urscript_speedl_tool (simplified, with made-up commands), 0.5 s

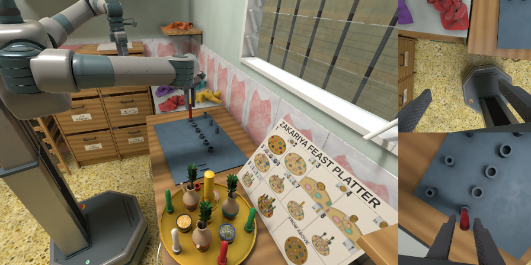R -51 524 1017, 0 100 0, -69 0 -72, 34. L -401 308 1083, 0 100 0, 51 0 -86, 128. Base. Camera 633, 0 57 82, 100 0 0

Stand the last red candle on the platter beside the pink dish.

right: speedl(in_tool([0.001, 0.000, 0.007, 0.00, 0.00, 0.00]), a=5)
right: rq_move(255)
left: speedl(in_tool([0.000, 0.000, 0.000, 0.00, 0.00, 0.00]), a=5)
left: rq_move(0)
set_base([0.000, 0.000, 0.000])
